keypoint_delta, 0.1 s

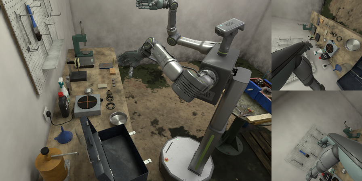R 76 298 1438, -71 5 -70, -70 -2 71, 114, tips 18 -13 147, 25 124 148, 5 125 149, -15 125 145, -33 123 122. L -44 570 891, -61 72 -33, 29 -18 -94, 114, tips 18 44 125, 25 -154 125, 5 -155 126, -15 -155 122, -37 -149 99. Camera 1125, 3 62 78, 100 -5 0

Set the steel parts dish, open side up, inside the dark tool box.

R500500500500500500500500500 L481573510475508520506498529t500500500i500500500m500501500r500500500l500499499
